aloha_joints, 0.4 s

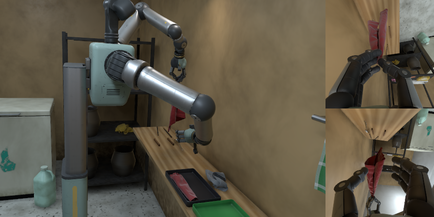R joints 68 42 -115 96 8 30 -44, 474 31 208, -1 97 -24, -98 -6 -19, 56, tips 0 -37 145, 23 36 146, 0 36 147, -23 36 147. L joints 149 19 -131 116 -78 31 146, 478 230 490, 14 40 -91, -94 34 0, 0, tips 0 4 142, 23 -5 145, 0 -11 147, -23 -5 145. Torso joints 930. Base. Camera -110 -1334 691, 30 93 -23, 95 -29 6
[2.602, 0.324, -2.282, 2.032, -1.363, 0.543, 2.545, 0.00, 0.000, 0.004, 0.142, 0.023, -0.005, 0.145, 0.000, -0.011, 0.147, -0.023, -0.005, 0.145, 1.195, 0.728, -2.000, 1.673, 0.139, 0.529, -0.768, 0.44, 0.000, -0.037, 0.145, 0.023, 0.036, 0.146, 0.000, 0.036, 0.147, -0.023, 0.036, 0.147, 0.930, 0.000, 0.000, 0.000]

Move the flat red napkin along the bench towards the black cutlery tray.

[2.602, 0.324, -2.282, 2.032, -1.363, 0.544, 2.545, 0.00, 0.000, 0.001, 0.140, 0.023, -0.005, 0.145, 0.000, -0.005, 0.145, -0.023, -0.004, 0.145, 1.117, 0.667, -1.979, 1.579, 0.280, 0.618, -0.951, 0.41, 0.000, -0.036, 0.145, 0.023, 0.034, 0.146, 0.000, 0.034, 0.147, -0.023, 0.034, 0.147, 0.930, 0.000, 0.000, 0.000]
